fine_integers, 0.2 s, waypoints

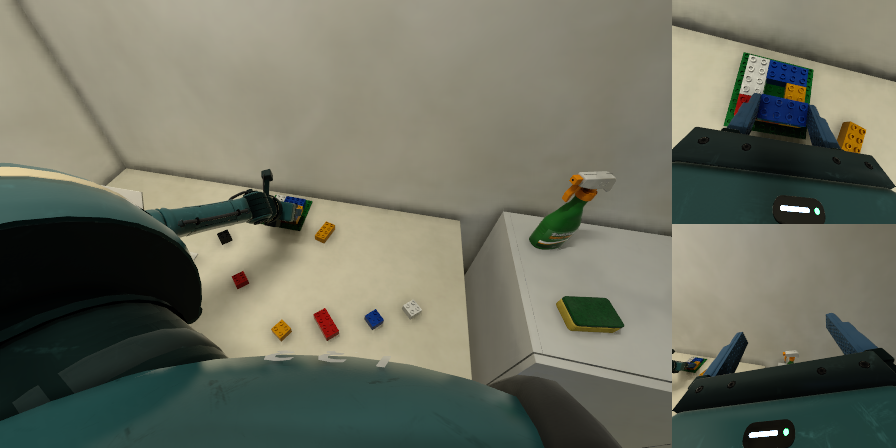R 456 -237 1380, 89 45 -7, 45 -84 30, 110. L 526 496 786, 66 23 -72, 33 -94 1, 62. Base. Head 33 48. Camera 95 43 1400, 56 37 -74, 55 -84 0
45594,-23729,138001,-20516,-8414,-20633,11000,52636,49581,78644,-27650,-4747,-11197,6229,0,0,0,5766,8364

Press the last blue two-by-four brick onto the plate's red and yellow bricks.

45628,-23683,137970,-20521,-8420,-20630,11000,52496,49592,78499,-27662,-4814,-11150,7553,-3,2,2,5783,8361
